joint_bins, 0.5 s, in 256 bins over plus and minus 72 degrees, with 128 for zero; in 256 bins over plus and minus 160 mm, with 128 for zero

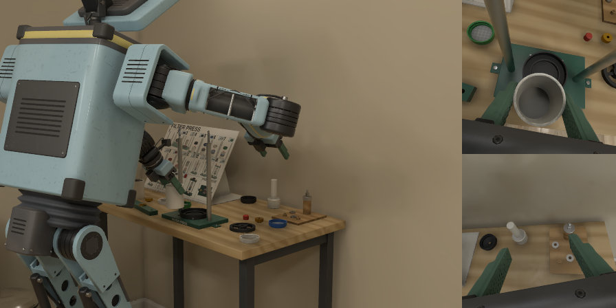R joints 80 61 -75 115 31 -64 -112, 567 -318 223, 73 -5 -68, -7 -100 0, 80. L joints 80 6 -106 117 -160 93 98, 342 -67 116, 59 -19 -79, -31 -95 0, 59. Torso joints 472. Base. Camera -1264 -1317 570, 83 53 -16, 54 -84 0

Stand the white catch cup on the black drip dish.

128 128 128 128 128 128 128 185 135 119 124 115 135 122 136 114 128 128 128 128
